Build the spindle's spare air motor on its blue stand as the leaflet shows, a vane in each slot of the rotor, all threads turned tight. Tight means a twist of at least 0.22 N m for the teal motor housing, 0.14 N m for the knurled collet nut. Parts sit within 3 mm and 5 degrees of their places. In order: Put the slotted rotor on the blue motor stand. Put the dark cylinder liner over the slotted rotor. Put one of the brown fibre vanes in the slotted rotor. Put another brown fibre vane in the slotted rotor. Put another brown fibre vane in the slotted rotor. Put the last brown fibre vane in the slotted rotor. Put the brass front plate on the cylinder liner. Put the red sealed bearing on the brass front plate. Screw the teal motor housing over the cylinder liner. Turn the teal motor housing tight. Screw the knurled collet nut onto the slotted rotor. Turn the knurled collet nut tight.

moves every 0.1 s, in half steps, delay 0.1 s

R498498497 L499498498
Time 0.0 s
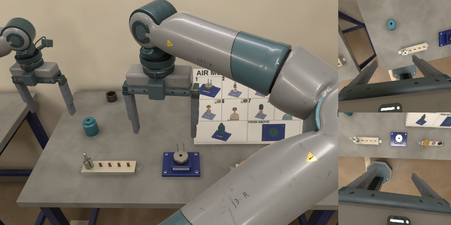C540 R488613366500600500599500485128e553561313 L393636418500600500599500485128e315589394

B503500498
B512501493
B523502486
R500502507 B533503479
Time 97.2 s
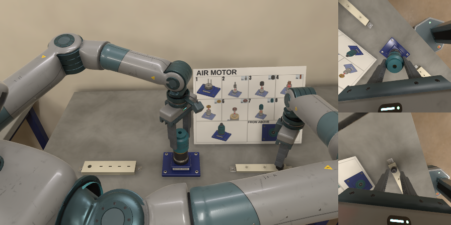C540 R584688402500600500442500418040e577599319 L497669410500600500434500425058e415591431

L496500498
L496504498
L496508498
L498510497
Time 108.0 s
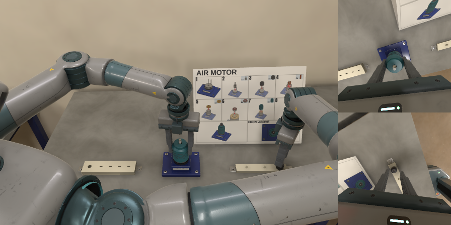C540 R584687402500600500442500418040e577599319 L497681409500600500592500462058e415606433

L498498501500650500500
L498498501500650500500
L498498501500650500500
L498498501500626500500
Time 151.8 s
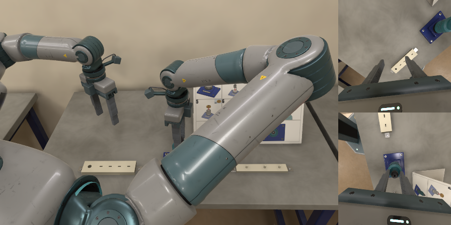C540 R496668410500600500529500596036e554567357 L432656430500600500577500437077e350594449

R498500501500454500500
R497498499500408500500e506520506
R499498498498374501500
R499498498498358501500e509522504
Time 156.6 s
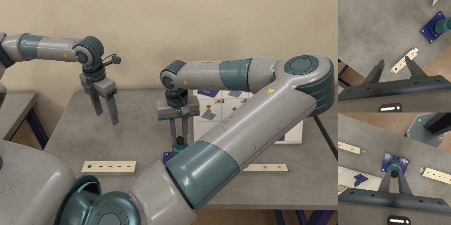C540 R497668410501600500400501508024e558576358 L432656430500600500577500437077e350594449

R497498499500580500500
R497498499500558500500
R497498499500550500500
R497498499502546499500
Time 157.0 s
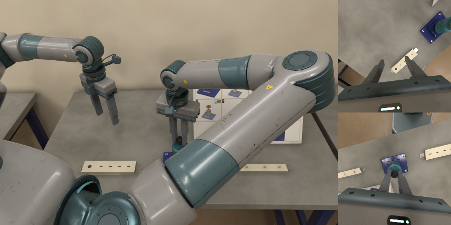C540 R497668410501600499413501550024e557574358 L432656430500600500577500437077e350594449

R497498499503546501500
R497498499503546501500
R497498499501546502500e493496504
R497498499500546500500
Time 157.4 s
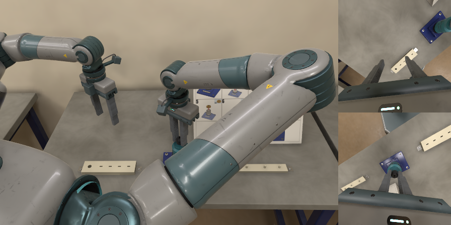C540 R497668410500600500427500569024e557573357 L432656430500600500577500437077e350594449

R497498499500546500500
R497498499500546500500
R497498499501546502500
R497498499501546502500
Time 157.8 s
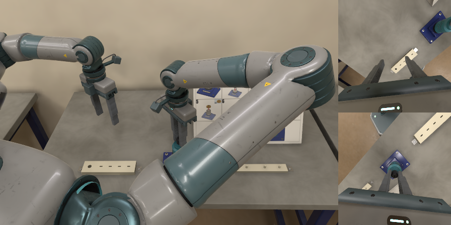C540 R497668410501600500447501585024e556572358 L432656430500600500577500437077e350594449

R497498499501544502500
R497498499502534499500
R497498499502526499500e493492504
R497498499500490500500
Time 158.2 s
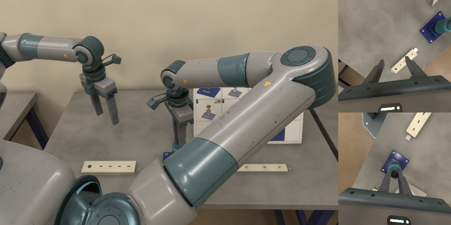C540 R497668410500600500465500594024e556571358 L432656430500600500577500437077e350594449

hold
hold
R499498498
hold
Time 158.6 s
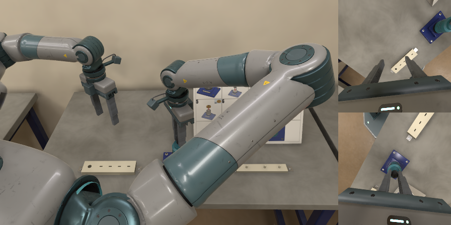C540 R497668410500600499459501591024e556571358 L432656430500600500577500437077e350594449

R499498498500496500500
R499498498501494502500
R497498499503492501500
hold
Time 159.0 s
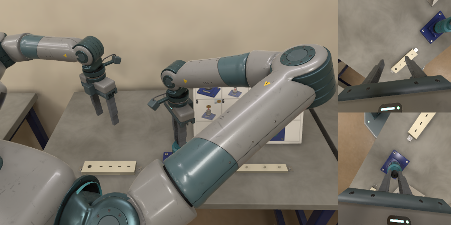C540 R497668410500600500457500590024e557571357 L432656430500600500577500437077e350594449

R497498499502496499512
R497498499
R497498499500500500500
hold
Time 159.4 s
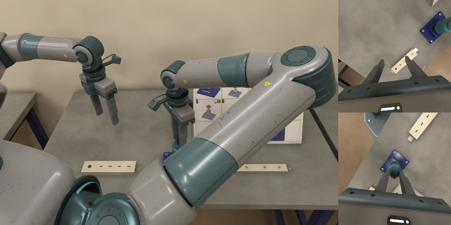C540 R496668410500600500455500589036e556571357 L432656430500600500577500437077e350594449

R498492497
R498480497
R498456497
R499430498
R515416489500500500510
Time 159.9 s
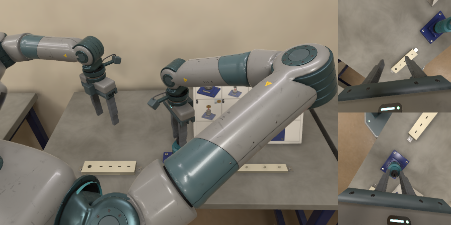C540 R496664410500600500455500589036e556569355 L432656430500600500577500437077e350594449

R540414469
R569426448500500500519
R592444432
R597460432500500500510e552520388
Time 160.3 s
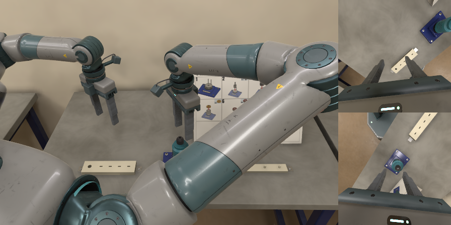C540 R504651405500600501455499589065e562567341 L432656430500600500577500437077e349594449

R588472437e542522401
R567480452
R544486465
R526492478
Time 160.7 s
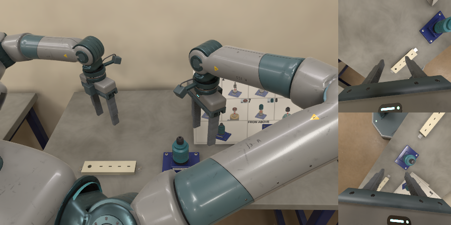C540 R518647395499600501455499589075e569571326 L432656430500600500577500437077e350594449

hold
R504498495497500499503
hold
hold
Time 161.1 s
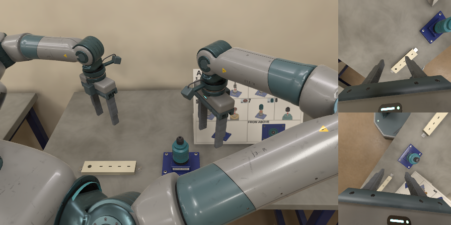C540 R520646394500600500455499589078e569571324 L432656430500600500578500437077e350594449

hold
hold
hold
hold
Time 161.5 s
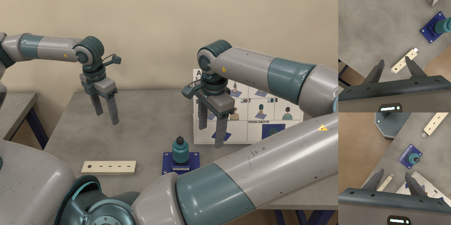C540 R520646394499600500455500589078e569571324 L432656430500600500577500437077e350594449

hold
hold
hold
hold
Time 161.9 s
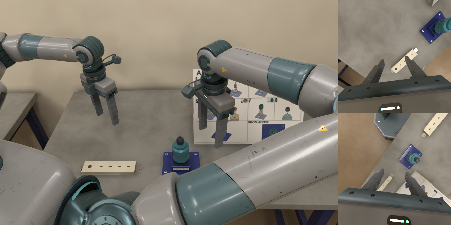C540 R520646394500600500455500589078e569571324 L432656430500600500577500437077e350594449

hold
hold
hold
hold
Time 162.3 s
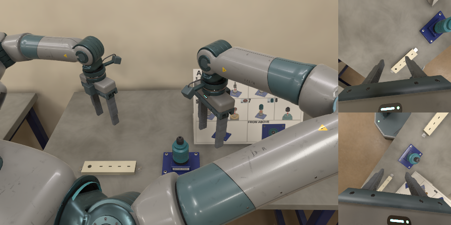C540 R520646394500600500455500589078e569571324 L432656430500600500577500437077e350594449

done
